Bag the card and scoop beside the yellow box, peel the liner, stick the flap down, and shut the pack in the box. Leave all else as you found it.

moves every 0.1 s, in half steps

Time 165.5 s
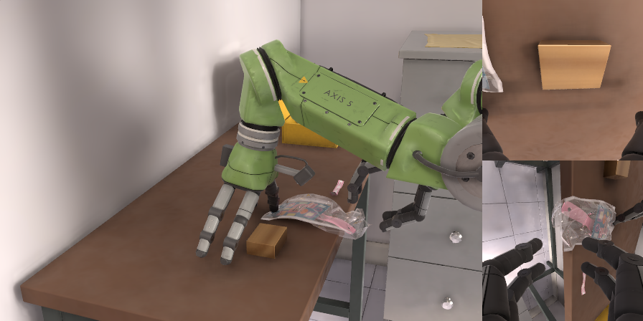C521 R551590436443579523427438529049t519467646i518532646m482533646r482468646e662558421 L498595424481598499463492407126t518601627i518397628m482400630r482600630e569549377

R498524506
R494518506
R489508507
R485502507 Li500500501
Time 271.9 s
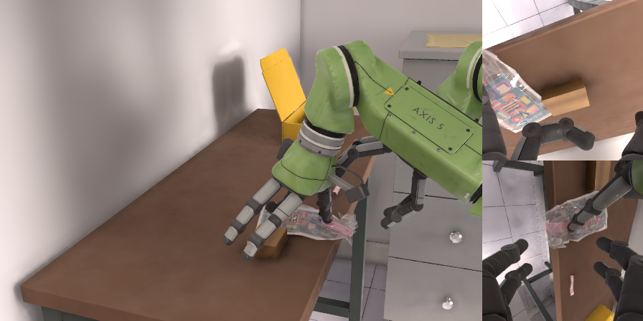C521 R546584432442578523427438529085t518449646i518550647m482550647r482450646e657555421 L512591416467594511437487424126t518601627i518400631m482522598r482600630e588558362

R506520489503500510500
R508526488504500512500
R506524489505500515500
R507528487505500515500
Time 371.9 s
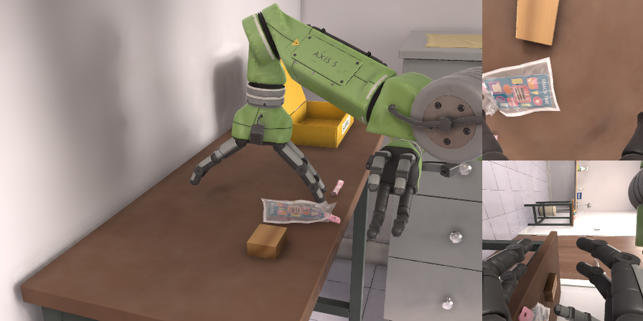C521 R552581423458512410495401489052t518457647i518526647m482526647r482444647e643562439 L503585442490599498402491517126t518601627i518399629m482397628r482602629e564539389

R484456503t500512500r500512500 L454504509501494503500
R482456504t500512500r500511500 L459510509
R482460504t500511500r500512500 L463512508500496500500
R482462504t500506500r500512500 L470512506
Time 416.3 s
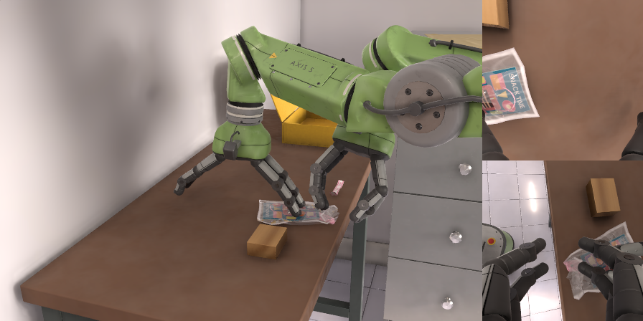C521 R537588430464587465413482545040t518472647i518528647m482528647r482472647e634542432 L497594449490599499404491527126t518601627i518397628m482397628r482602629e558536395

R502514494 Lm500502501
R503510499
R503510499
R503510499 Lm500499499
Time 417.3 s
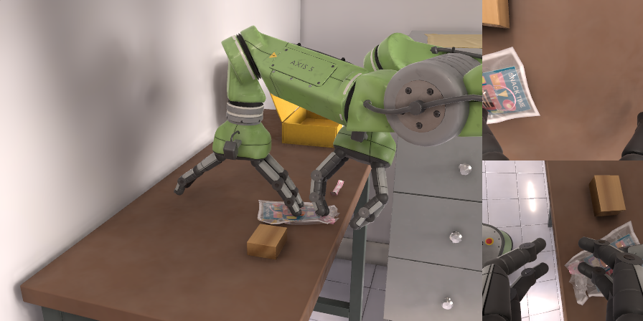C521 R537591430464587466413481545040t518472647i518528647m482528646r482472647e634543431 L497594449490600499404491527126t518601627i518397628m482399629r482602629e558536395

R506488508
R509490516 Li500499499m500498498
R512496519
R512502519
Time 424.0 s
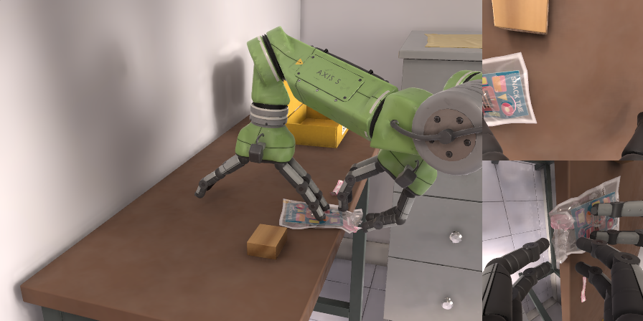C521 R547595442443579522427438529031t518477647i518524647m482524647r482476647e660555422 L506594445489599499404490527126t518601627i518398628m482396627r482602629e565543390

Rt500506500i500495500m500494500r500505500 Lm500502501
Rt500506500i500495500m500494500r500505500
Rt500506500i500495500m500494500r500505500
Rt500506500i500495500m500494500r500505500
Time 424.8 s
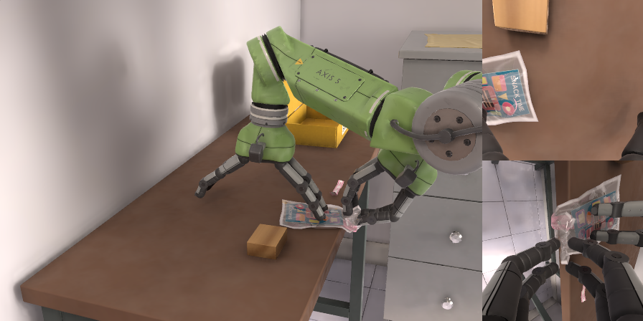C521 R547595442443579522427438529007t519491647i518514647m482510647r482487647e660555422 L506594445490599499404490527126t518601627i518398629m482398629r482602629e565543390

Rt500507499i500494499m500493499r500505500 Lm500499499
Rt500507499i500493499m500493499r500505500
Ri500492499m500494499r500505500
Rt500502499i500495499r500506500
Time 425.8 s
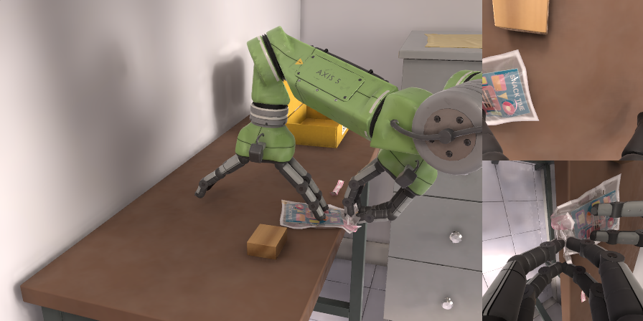C521 R547595442443579522427438529000t519496647i518511648m482504647r482494647e660555422 L506594445489599499404490527126t518601627i518398629m482398629r482602629e565543390

Lm500499499
Rm500467477
hold
Lm500497498
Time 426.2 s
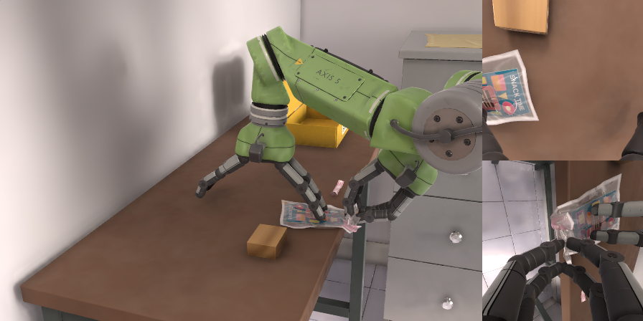C521 R547595442443579522427438529000t519496647i518511647m482504647r482494647e660555422 L506594445490599499404490527126t518601627i518398628m482399629r482602629e565543390

L500496500
L500488500
L501478498m500501500
L496468492500494500500m500502501
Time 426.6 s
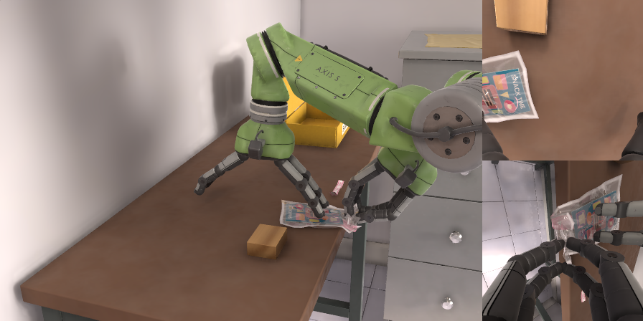C521 R547595442443579522427438529000t519496647i518511647m482504647r482494647e660555422 L506593445489599499404490527126t518601627i518398629m482396627r482602629e565542390

L488462485500488500500i500499500
L481454476500482500500i500499500
L477452469500476500500i500501501
L475458462500470500500i500501501
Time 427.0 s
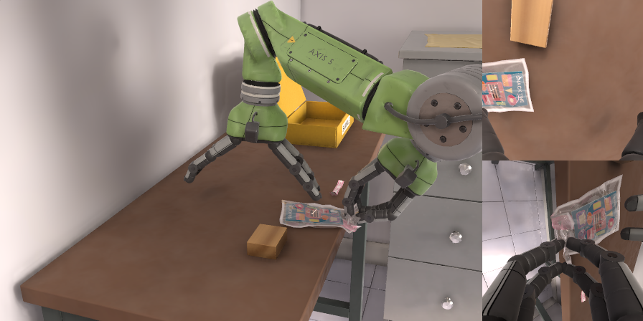C521 R547595442443579522427438529000t519496647i518511647m482504647r482494647e660555422 L502583440489599498402490515126t518601627i518397628m482399630r482602629e563538389

L477468458500464500500i500501500
L481476453500462500500
L481480451500462500500
L479482450500462500500
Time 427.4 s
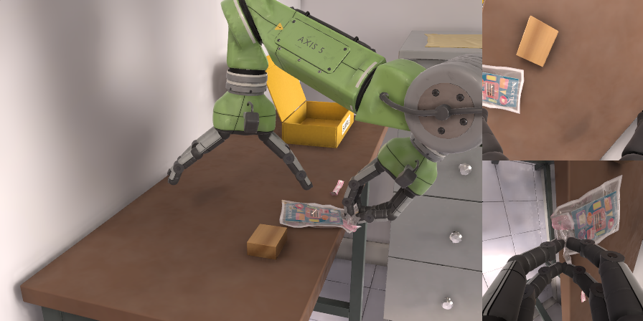C521 R547595442443579522427438529000t519496647i518511647m482504647r482494647e660555422 L497578431490599496401490488126t518601627i518398629m482399630r482602629e560535385

R501496498 L479482450498462499500
R500490500 L480484448498462499500
R500482500 L481482451500462500500
R499476502 L483482452500462500500
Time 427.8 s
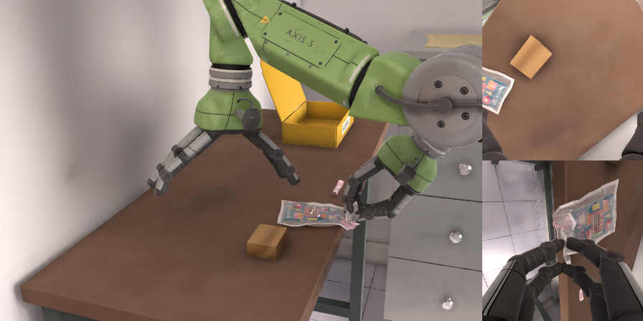C521 R547593442443579522427438529000t519496647i518511647m482504647r482494647e659555422 L492575421492599493408490461126t518601627i518398629m482399630r482602629e558531381

R497474501501500498500 L485484452499462502500
R493470502499500497500 L489486458502464505500
R493468502498500495500 L494488464506464508500
R492468504498500493500 L498492470507464509500
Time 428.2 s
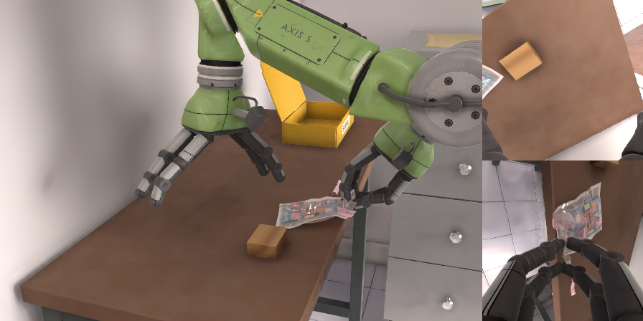C521 R545588442444580522425440529000t519496647i518511647m482504647r482494647e656552423 L490572412491599493422489438126t518601627i518398629m482399630r482602629e558530377

R490466503498500495500 L499492472507464511500
R490466503498502495500 L499492472509466512500
R493470502498500495500 L499492472509466512500
R498482499 L502494471509464512500
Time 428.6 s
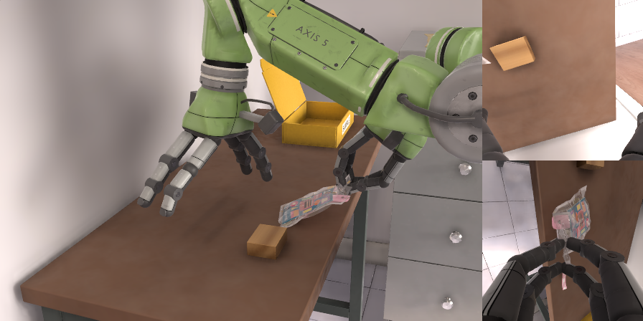C521 R543582443448583521423444531000t519496647i518511647m482504647r482494647e651549423 L489571406484599496442488420126t518601627i518398629m482399630r482602629e562533372

R500492500500500500500 L501494473509464512500
L501492473509464512500
L501492473507466511500
L502494471507466511500
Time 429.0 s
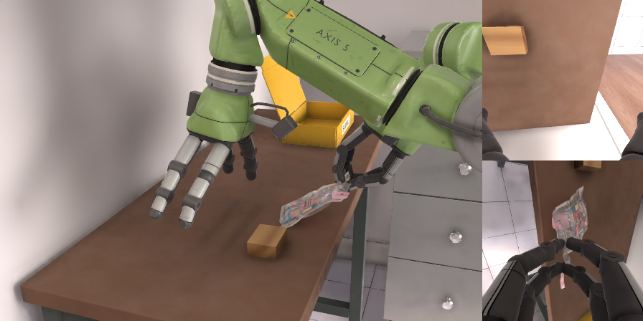C521 R543581443448583521423444531000t519496647i518511647m482504647r482494647e650549423 L488569400477597497466489407126t518601627i518398629m482399630r482602629e566535368

L502496475507470511500
L503496486504482506500
hold
hold
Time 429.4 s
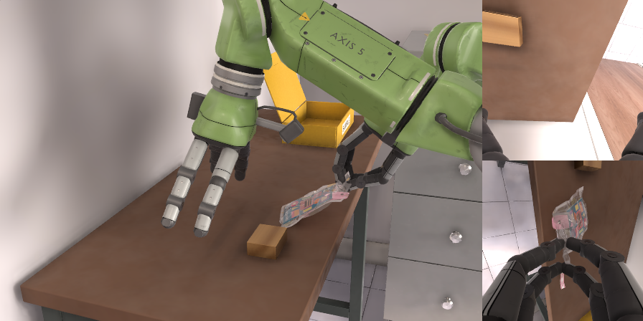C521 R543581443448583521423444531000t519496647i518511647m482504647r482494647e650549423 L488569397473596497480491402126t518601627i518398629m482399630r482602629e569537366

L502498501500500500500
R500494500
R490478503499500496500
R479462505497500490500
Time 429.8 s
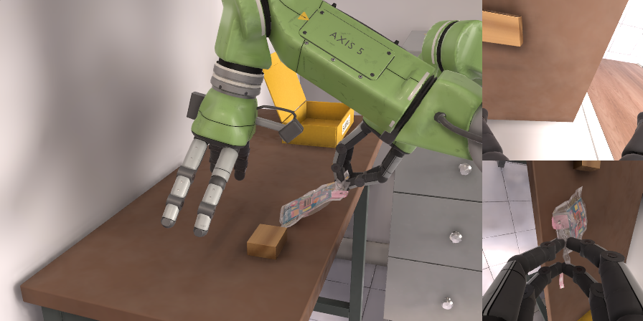C521 R543580443448583521423444531000t519496647i518511647m482504647r482494647e648548423 L488569397473596497480492402126t518601627i518398629m482399630r482602629e569537366

R474454508495500490500
R473456510495500490500
R476456508497500490500
R476458508496500492500
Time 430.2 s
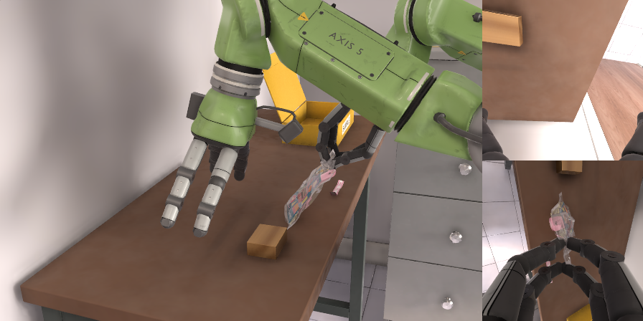C521 R536571445455588518418452532000t519496647i518511647m482504647r482494647e637540425 L488569397473596497480491402126t518601627i518398629m482399630r482602629e569537366

R476460508496500492500
R478464507496500492500
R478464507496500492500
R478464509496500492500
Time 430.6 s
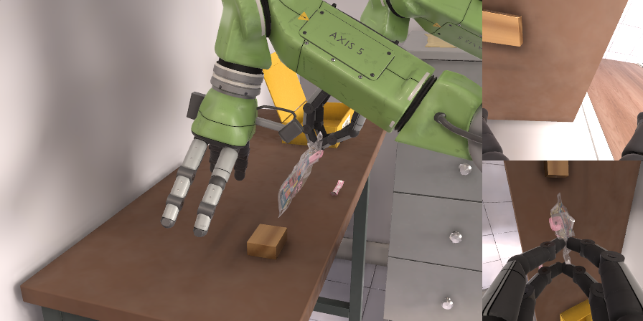C521 R531563446461591516416458533000t519496647i518511647m482504647r482494647e628533427 L488569397473596497480492402126t518601627i518398629m482399630r482602629e569537366

R476464508496500492500
R480470508498500493500
R490480505
hold
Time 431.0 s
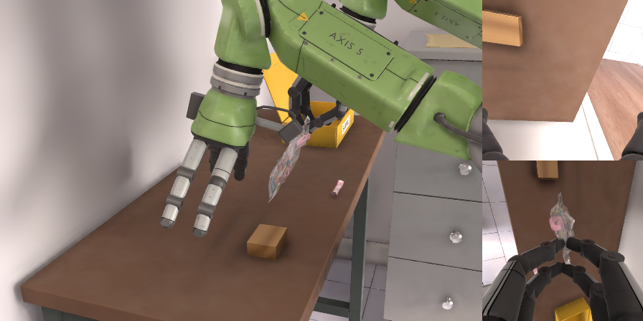C521 R527558448465593514414462534000t519496647i518511647m482504647r482494647e621526428 L488569397473596497480492402126t518601627i518398629m482399630r482602629e569537366

hold
hold
hold
hold
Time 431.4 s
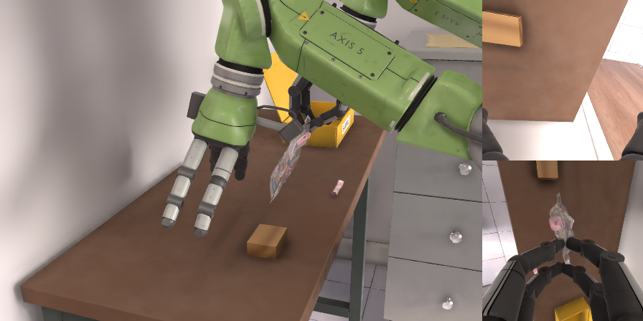C521 R527557448465593514414462534000t519496647i518511647m482504647r482494647e621526428 L488569397473596497480492402126t518601627i518398629m482399630r482602629e569537366

R507484509494512500500
R515468518490522499500
R520462522487528500500
R522470523487530500500
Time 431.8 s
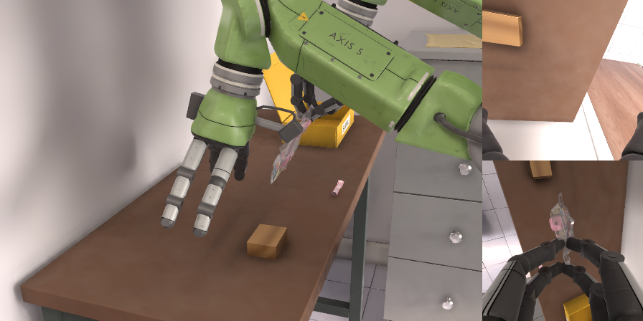C521 R529553450467593513419465547000t518496647i518511647m482504647r482494647e621522430 L488569397473596497480492402126t518601627i518398629m482399630r482602629e569537366

R520478522489532500500
R518484521491534501500
R520490522491536501500
R522492523490538503500
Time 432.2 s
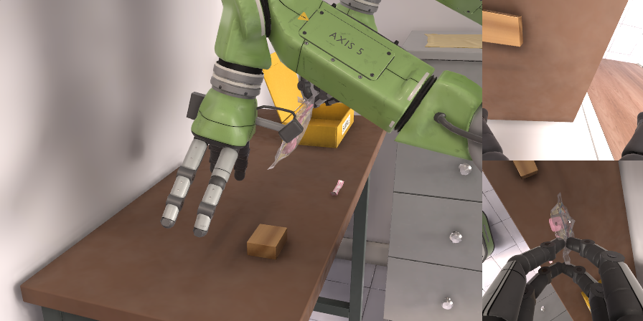C521 R532549454469594514431468565000t518496647i518511647m482504647r482494647e622519432 L488569397473596497480492402126t518601627i518398629m482399630r482602629e569537366

R522494521490538503500
R522496521490536503500
R522494523489536502500
R522494523489536502500
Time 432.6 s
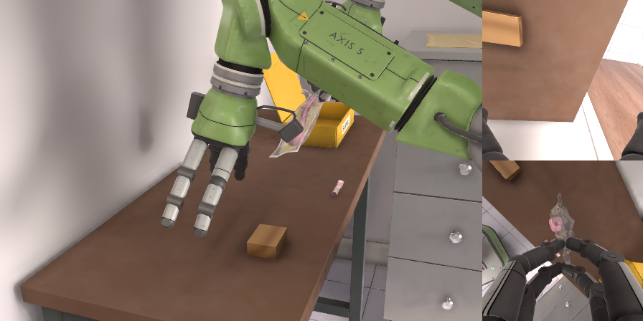C521 R537548460471595515455473585000t518496647i518511647m482504647r482494647e625517433 L488569397473596497480492402126t518601627i518398629m482399630r482602629e569537366

R522494521490536503500
R522494521491536501500
R522494523491538501500
R520494522490536503500
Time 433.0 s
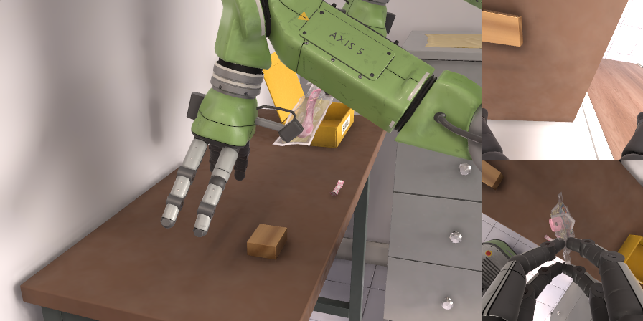C521 R540547464474595515476478595000t518496647i518511647m482504647r482494647e627515434 L488569397473596497480492402126t518601627i518398629m482399630r482602629e569537366

R522496523490536503500e504494506 Le495508502
R522494523490536503500
R522494521490536503500
R522496521489538502500
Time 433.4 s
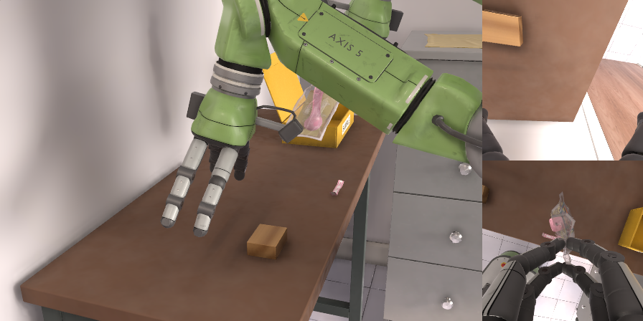C521 R545547469476596515505486599000t518496647i518511647m482504647r482494647e628515436 L488569397473596497480492402126t518601627i518398629m482399630r482602629e568538366

R522494523489538502500
R520494522490536503500
R520494522491536501500
R522494521491536501500
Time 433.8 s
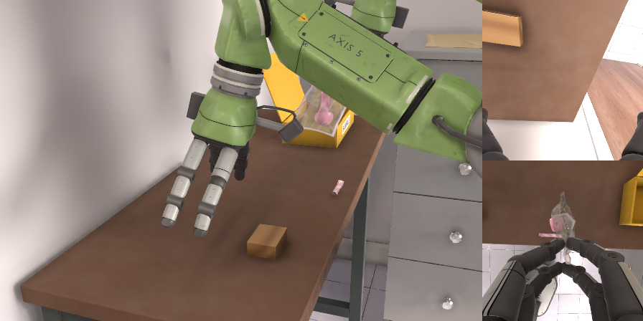C521 R548546473478596514529492596000t518496647i518511647m482504647r482494647e629515438 L488569397473596497480492402126t518601627i518398629m482399630r482602629e568538366

R522492521490536503500
R521496520490534503500
R514496514493522502500
hold
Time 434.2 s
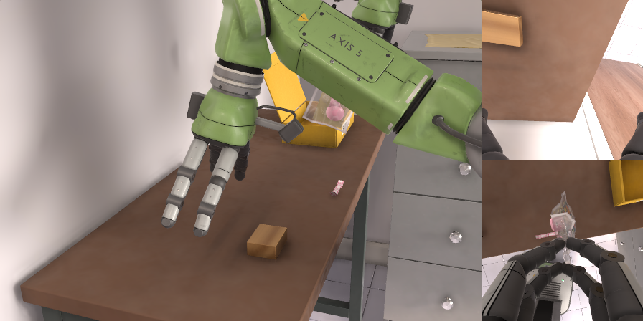C521 R552545477480597513552500585000t518496647i518511647m482504647r482494647e630515440 L488569397473596497480492402126t518601627i518398629m482399630r482602629e568538366

hold
hold
B501499500
B504493501
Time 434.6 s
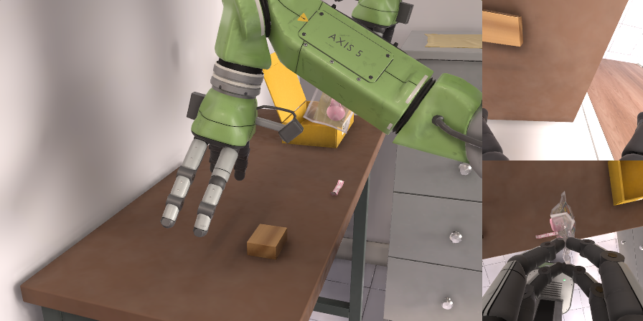C521 R552545477480597513553500585000t518496647i518511647m482504647r482494647e630515440 L488569397473596497480492402126t518601627i518398629m482399630r482602629e568538366

L502498501 B508483501
B514473502
B519464503
B523456504
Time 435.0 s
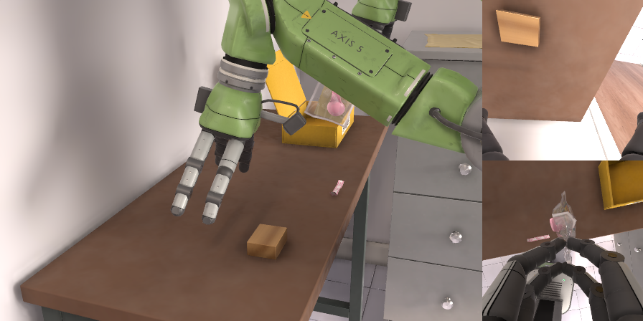C521 R554545487480597513552500585000t518496647i518511647m482504647r482494647e632515451 L490569407473596497480492402126t518601627i518398629m482399630r482602629e571538377

B526449504
B529444504
B532440505
B532439505
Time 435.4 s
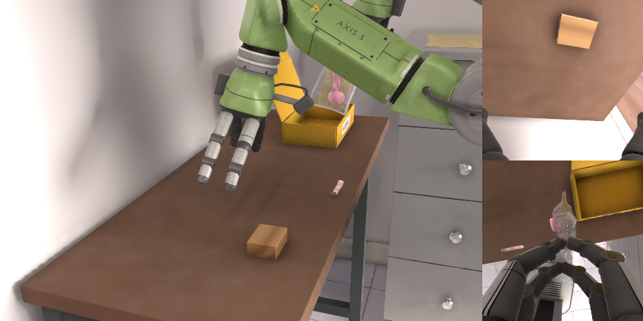C521 R559545511480597512551500586000t518496647i518511647m482504647r482494647e637515476 L496569430473596497482492402126t518601627i518398629m482399630r482602629e577538401

B532439505
B531440505
B530443505
B527448504
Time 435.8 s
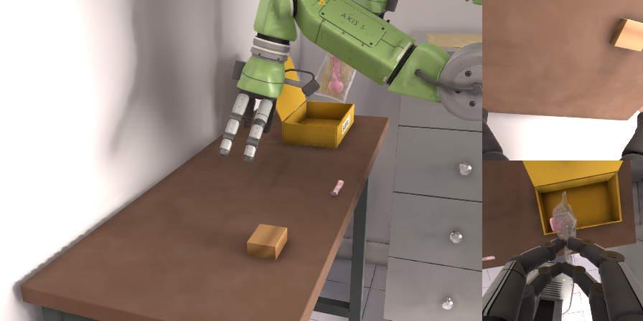C521 R563545538479597512550500587000t518496647i518511647m482504647r482494647e642515503 L501569455473596496483491402126t518601627i518398629m482399630r482602629e583538427

B524455503
B520463503
B515471502
B509481501
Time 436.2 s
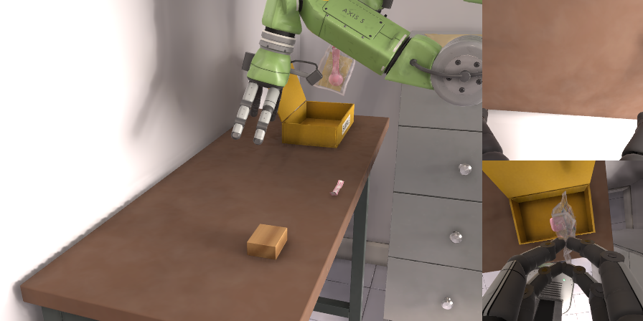C521 R566545556479597511549500587000t518496647i518511647m482504647r482494647e645515521 L505569473473596496484491402126t518601627i518398629m482399630r482602629e586538444

B504491501
hold
hold
hold
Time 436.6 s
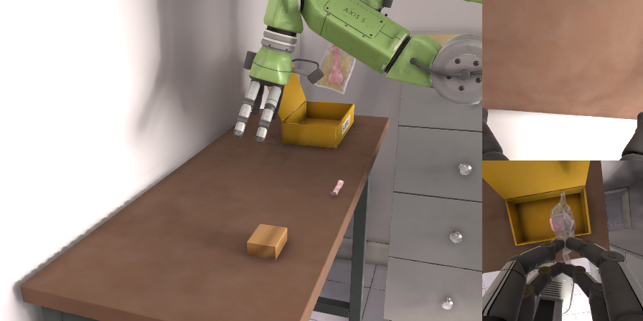C521 R566545557479597512549500587000t518496647i518511647m482504647r482494647e645515523 L505569474473596496484491402126t518601627i518398629m482399630r482602629e587538446

hold
hold
hold
hold
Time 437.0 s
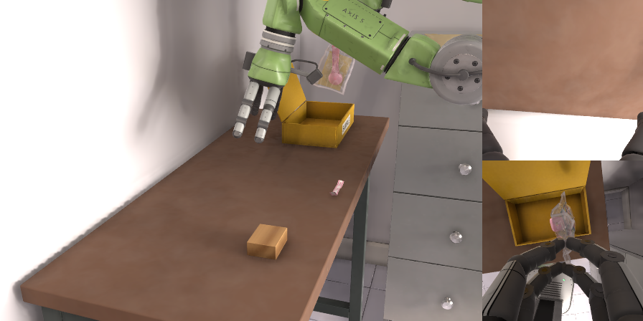C521 R566545557479597512549500587000t518496647i518511647m482504647r482494647e645515523 L505569474473596496484491402126t518601627i518398629m482399630r482602629e587538447

hold
hold
hold
hold
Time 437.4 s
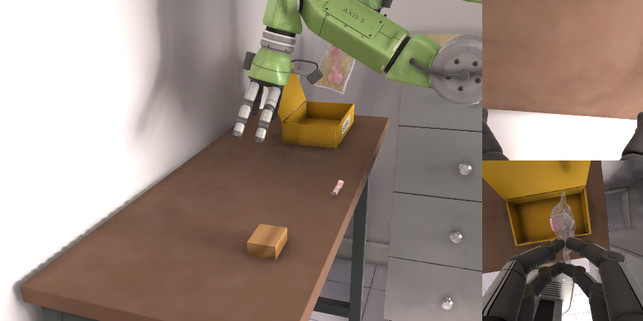C521 R566545557479597512549500587000t518496647i518511647m482504647r482494647e645515523 L505569474473596496484492402126t518601627i518398629m482399630r482602629e587538447

hold
hold
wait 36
R500512513497504497500
R498526525494508492500e474510520 Le497498501
